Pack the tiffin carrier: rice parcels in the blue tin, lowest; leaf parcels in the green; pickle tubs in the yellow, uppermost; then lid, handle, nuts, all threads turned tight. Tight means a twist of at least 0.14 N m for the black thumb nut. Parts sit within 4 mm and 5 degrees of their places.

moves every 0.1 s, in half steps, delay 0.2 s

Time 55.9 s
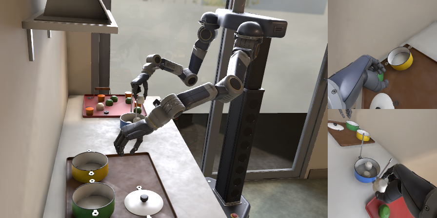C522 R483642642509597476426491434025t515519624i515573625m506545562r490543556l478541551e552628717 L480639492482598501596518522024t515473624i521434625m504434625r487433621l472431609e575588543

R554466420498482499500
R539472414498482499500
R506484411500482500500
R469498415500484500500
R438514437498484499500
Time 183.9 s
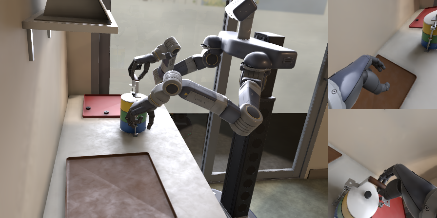C522 R476605612469595494407468479012t515532624i524559626m506560625r490542556l478541551e509620676 L490624517504598517598500479043t515482624i524424626m507425625r490459566l479461560e585603501

hold
hold
hold
hold
R501498506 L501498506
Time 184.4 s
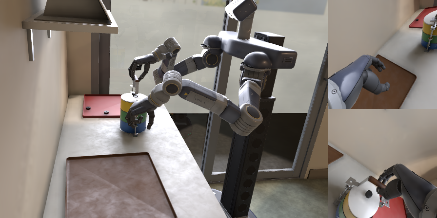C522 R476606611470595493407469478013t516532625i524559626m506560625r490543556l478542551e509620676 L490624517504598517598500479043t515482624i524424626m507425625r490459566l479461560e585603501

R499498507
Rt501516495m500495498
hold
R502500501
hold
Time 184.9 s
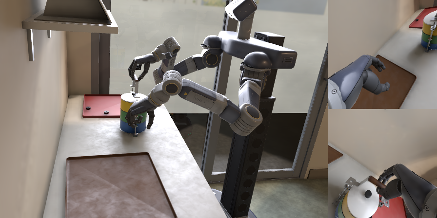C522 R476606612470595493407469479013t516532625i524559626m506560625r490543556l478542551e509620676 L490624518504598517598500479043t515482624i524424626m507425625r490459566l479461560e585603502

R502500501
R500502500
R500506500503500500500
R500506500504500498500
R502506501
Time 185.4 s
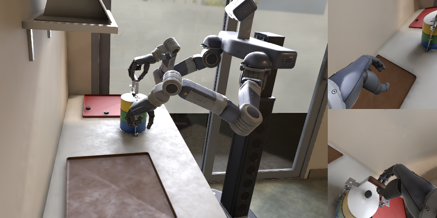C522 R476606612470595493407469479013t516532624i524559626m507560625r490543556l478542551e509621676 L490624518504598517598500479043t515482624i524424626m507425625r490459566l479461560e585603502

R502508501
R500510503
R502510504
R503506502
hold
